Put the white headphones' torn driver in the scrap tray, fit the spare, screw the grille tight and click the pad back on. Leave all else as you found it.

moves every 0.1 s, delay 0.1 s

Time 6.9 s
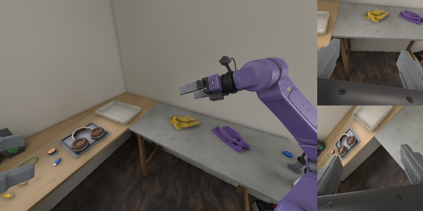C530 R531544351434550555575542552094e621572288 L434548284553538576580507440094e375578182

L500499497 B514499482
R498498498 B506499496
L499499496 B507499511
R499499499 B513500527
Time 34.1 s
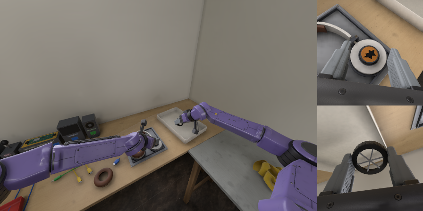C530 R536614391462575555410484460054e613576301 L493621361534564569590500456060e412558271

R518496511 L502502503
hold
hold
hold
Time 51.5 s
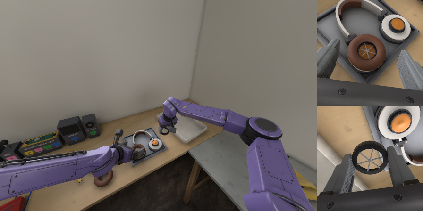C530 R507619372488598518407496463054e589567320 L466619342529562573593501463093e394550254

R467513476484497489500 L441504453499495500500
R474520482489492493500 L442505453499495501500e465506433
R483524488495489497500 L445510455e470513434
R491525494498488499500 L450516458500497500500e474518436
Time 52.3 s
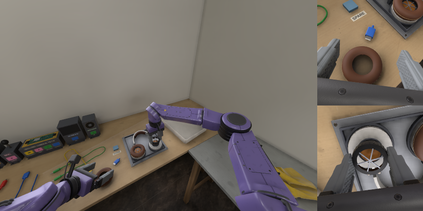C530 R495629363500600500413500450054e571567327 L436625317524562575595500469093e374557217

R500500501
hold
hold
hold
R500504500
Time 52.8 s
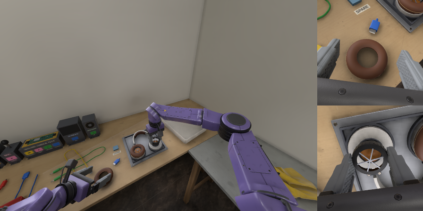C530 R495629364500600500413500450054e570567327 L434627315524562574595500469093e373560214

R500507500
R500511500
R499511500
R500511499
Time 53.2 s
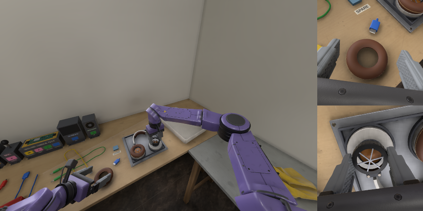C530 R495631364500600500413500450054e570568327 L434627315524562574595500469093e373560214

R500509499
R500507500
hold
R500501500
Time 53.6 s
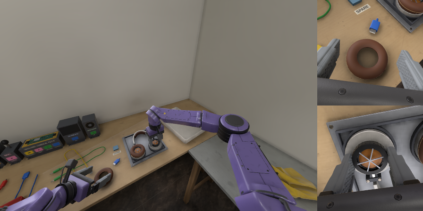C530 R495634363500600500413500450054e570569327 L434627315524562574595500469093e373560214

hold
L500500501
hold
R500501500500502500500
R500501500500511500500
R500501500500525500500
R500501500500544500500
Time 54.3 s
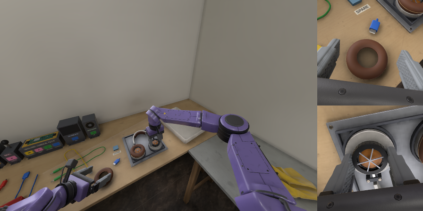C530 R495634363500600500412500452054e570569327 L434627315524562574595500469093e373560214

R500501500500560500500
R500501500500571500500
R500501500500576500500
R500501500500577500500
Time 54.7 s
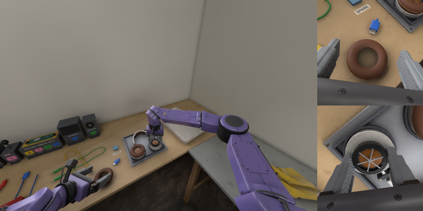C530 R495634363500600500400500502054e570570327 L434627315524562574595500469093e373560214

R500501500500578500500
R500501500500578500500
R500501500500579500500
R500501500500579500500e501513501
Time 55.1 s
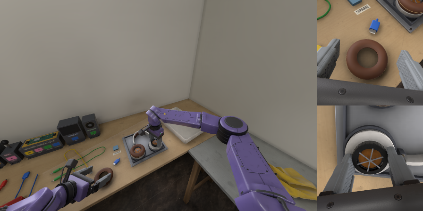C530 R495634363500600500433500574054e570572327 L434627315524562574595500469093e373560214

R500501500500579500500
R500501500500579500500
R500501500500579500500
R500501500500579500500
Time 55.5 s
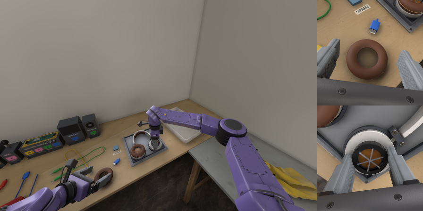C530 R495634363500600500509500600054e571575328 L434627315524562574595500469093e373560214

R500501500500578500500
R500501501500578500500
R500501501500578500500e500513501
R500501501500579500500
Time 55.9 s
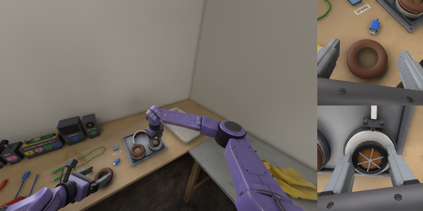C530 R495634363500600500579500562054e571578328 L434627315524562574595500469093e373560214

R500501500501579500500
R500501500500579500500
R500501500500579500500
R500501500500579500500e499517499
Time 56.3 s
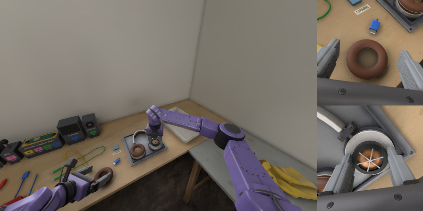C530 R495633363500600500599500484054e571581328 L434626315524562574595500469093e373560214

R500501500500579500500
R500501500500578500500
R500501500500578500500
R500501500500578500500
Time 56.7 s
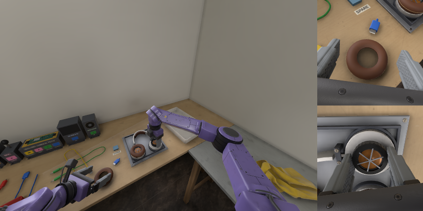C530 R495634363500600500555500417054e571586327 L434627315524563574595500469093e373560214

R499501500500579500500
R499501500500579500500
R499501500500578500500
R500501500500573500500
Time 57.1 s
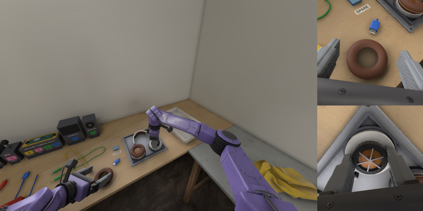C530 R495634363500600500477500403054e570590327 L434627315524563574595500469093e373560214

R500501500500567500500e495520497
R500501500500555500500e491529495
R500501500500537500500
hold
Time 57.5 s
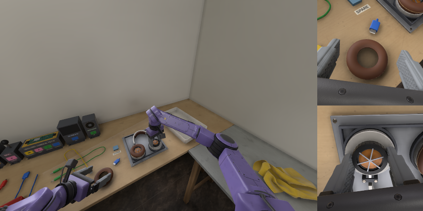C530 R495634363500600500422500437054e568596326 L434627315524562574595500469093e373560214

R500501500500508500500
hold
hold
hold
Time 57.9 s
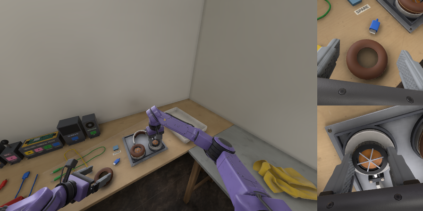C530 R495634364500600500409500458054e567600326 L434627315524562574595501469093e373560214

R500501500500500500510
hold
hold
hold
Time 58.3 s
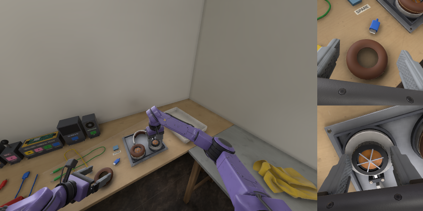C530 R495634363500600500409500459064e567600325 L434627315524562574595500469093e373560214

R500500500500495500500
R500500500500485500500
R500500500500470500500
R500500500500451500500
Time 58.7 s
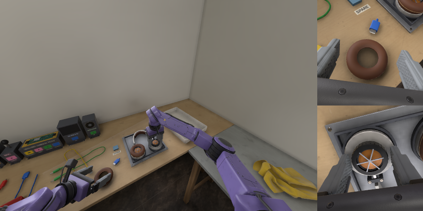C530 R495634363500600500411500455064e567599325 L434627315524562574595500469093e373560214

R500500500500436500500
R500499500500427500500
R500500500500424500500
R500499500500423500500
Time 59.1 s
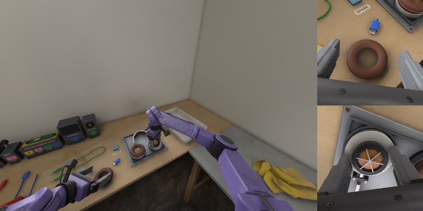C530 R495634363500600500458500409064e568596326 L434627315524562574595500469093e373560214

R500500500500422500500
R500500500500421500500e504488501
R500500500500421500500
R500500499499422500500
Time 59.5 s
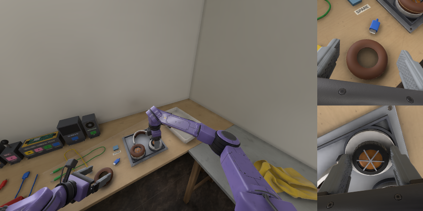C530 R495635364500600500538500407064e570590327 L434627315524562574595500469093e373560214

R500499500500422500500
R500499500500422500500
R500499500500421500500
R500500500500421500500
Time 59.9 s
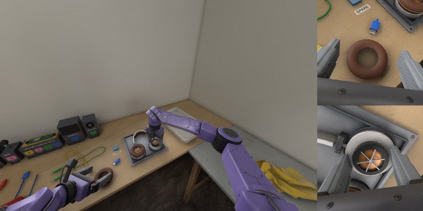C530 R495634364500600500593500464064e570586327 L434627315524562574595500469093e373560214

R500500500500421500500
R500500500500422500500e501490500
R500500500500422500500
R500500500500422500500
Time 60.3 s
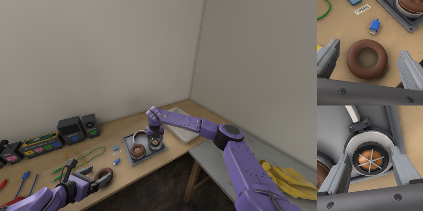C530 R495635363500600500590500544064e571582328 L434627315524563574595500469093e373560214

R500500500500421500500
R500500500500421500500
R500499500500421500500
R500499500500422500500e499490500
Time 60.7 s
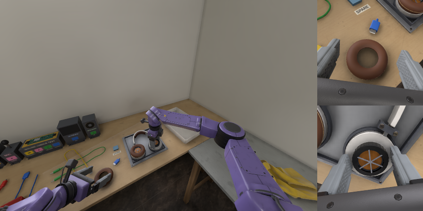C530 R495635363500600500528500596064e571579328 L434627315524562574595500469093e373560214

R500499500500422500500
R500500500500422500500
R500500500499421500500
R500500500500421500500
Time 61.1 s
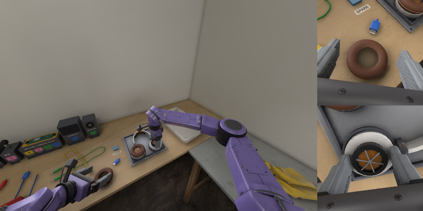C530 R495635363500600500449500586064e571575327 L434627315524562574595500469093e373560214

R501500500500421500500e499494500
R500500500500422500500
R501500500500422500500
R500500500500422500500
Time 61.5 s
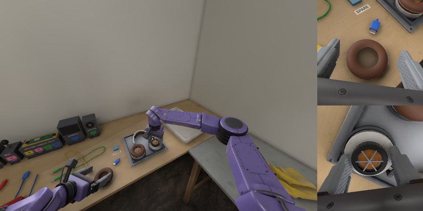C530 R495635363500600500402500521064e571573327 L434627315524562574595500469093e373560214

R500499500500430500500
R500499499500451500500
hold
R500500500500489500500
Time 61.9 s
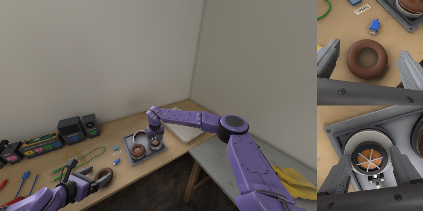C530 R495634363500600500411500455064e570570327 L434627315524562574595500469093e373560214

R500501500500496499486
hold
R500500500
hold
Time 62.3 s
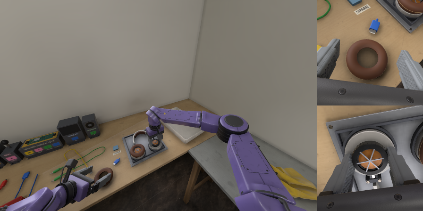C530 R495635363500600500414500449054e570570327 L434627315524562574595500469093e373560214

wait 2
R500500500500512500500 L501508504
R500500500500525500500 L503517507
R500500500500545500500 L503524509
R500500500500559500500e501509501 L503526509
R500500500500569500500 L502524506
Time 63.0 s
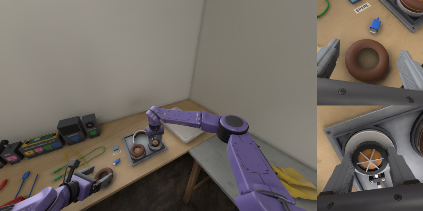C530 R495635363500600500405500467054e570570327 L434631317524563574595501469093e373562217

R500500500500574500500 L502521503
R500500500500576500500 L501514501
R500500500500576500500 L500508500500500500476
R500500500500576500500
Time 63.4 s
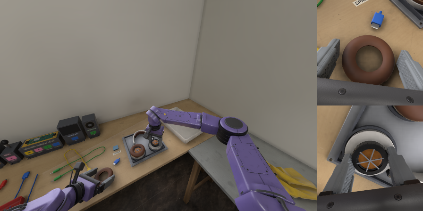C530 R495634363500600500408500539054e571573327 L435637318524563574595500469093e372566221

R500500500500576500500e500511501
R500500500500577500500
R499500500500577500500
R499500500500577500500
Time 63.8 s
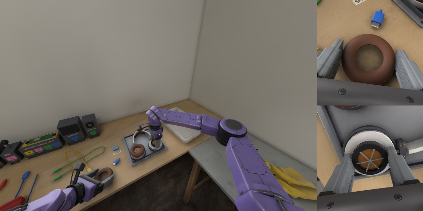C530 R495634363500600500464500593054e571575328 L435638319524562574595501469083e372566221

R499500500500577500500
R499500500500576500500e500512501
R499500500500576500500
R499500501500576500500
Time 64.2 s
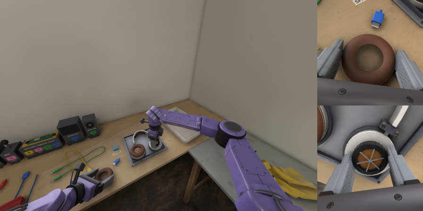C530 R495634363500600500542500591054e571578328 L435638319524562574595501469083e372566221

R499500501500577500500 L500501500
R499500501500577500500
R499500501500577500500e499516499
R500500501500576500500
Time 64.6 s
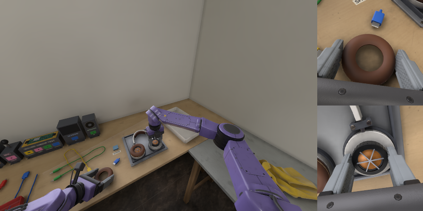C530 R495634363500600500595500533054e571582328 L435637319524562574595501469083e372566221

R500500501500576500500
R500501501501576500500
R500501501501577500500
R500501501501577500500
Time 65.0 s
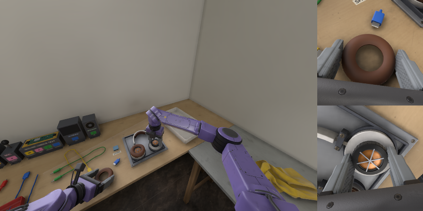C530 R495635363500600500589500455054e570587327 L435638319524562574595501469083e372566221

R500501500500577500500
R500500500500577500500
R500500500500577500500
R500500500500576500500e495518498
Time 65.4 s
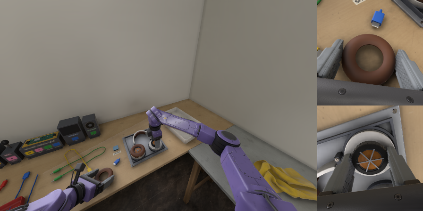C530 R495635363500600500529500404054e570591327 L435638319524562574595501469083e372566221

R500500500500575500500
R499500500500569500500
R499500500500562500500
R500500500500552500500
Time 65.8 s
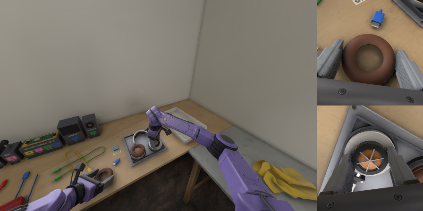C530 R495635363500600500453500412054e568596326 L435638319524562574595501469083e372566221

R500500500500543500500
R500500500501534500500
R500500501501526500500
R499500501500517500500
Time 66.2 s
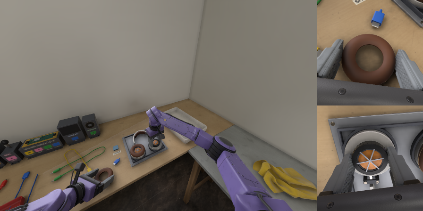C530 R495635363500600500417500445054e567599326 L435638319524562574595501469083e372566221

hold
R500500500500505500500
hold
hold
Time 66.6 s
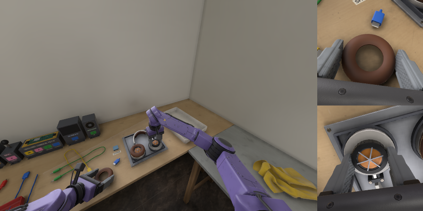C530 R495635364500600500410500457054e567600325 L435638319524562574595501469083e372566221

hold
R500500499500501500504
hold
hold
hold
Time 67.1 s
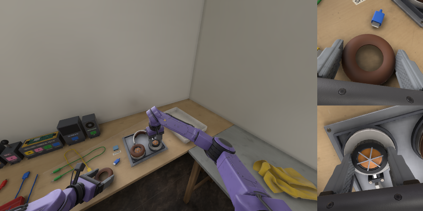C530 R495635364500600500410500457054e567600325 L435638318524562574595501469083e372566221

R500500499500502500500
R500500499500505500500
R500500499500508500500
hold
R500500499499507500516
hold
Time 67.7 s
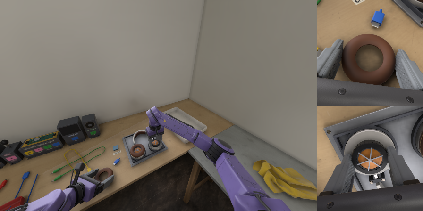C530 R495635363500600500408500461056e567601325 L435638319524562574595501469083e372566221

hold
hold
R500500501500500500500e498503499 L500499500
R499497501500497500500 L500492500
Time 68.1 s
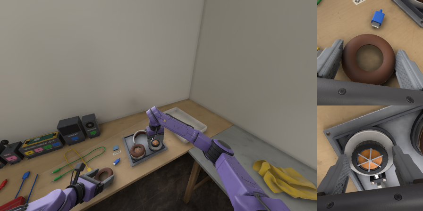C530 R495635363500600500407500464070e566602325 L435638319524562574595501469083e372566221

R499491500500494500500 L500481500
R500478500501488500500 L502462501
R502465500501483500524 L505449504
R509460504503480499500 L519448515500501500500
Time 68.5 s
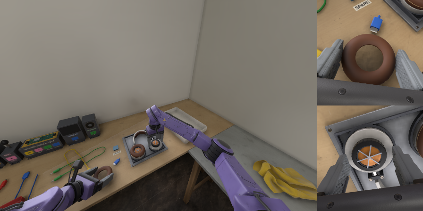C530 R495632363500600500410500457075e566601325 L435632319524563574595500469083e373563220

R516462509506479498500 L535457526500502500500
R525472515510480496500 L549473537500503500500
R530481520513481495500 L558487544500504500500
R534489522516481495500 L563495546500505500500
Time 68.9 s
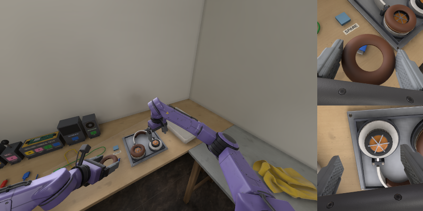C530 R498622366501600505419504441094e569593327 L442620325525563574595501468083e378552227

R536493523517482495500 L565498546500505500500
R538494524518482495500 L566499546500505499500
R538494524518483494500 L565500546500504499500
R538494525518482494500 L565500547500504499500
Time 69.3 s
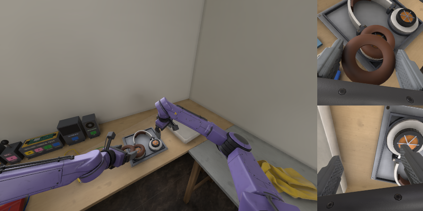C530 R510618373503597525435521427094e579591325 L463619341528564572593501463083e390549248

R538495524518482494500 L564500547501504499500
R538494524518482495500 L564500547501504500500
R538494524518483495500 L562501546501504500500
R537493524518483495500 L554507540500504500500e554513533
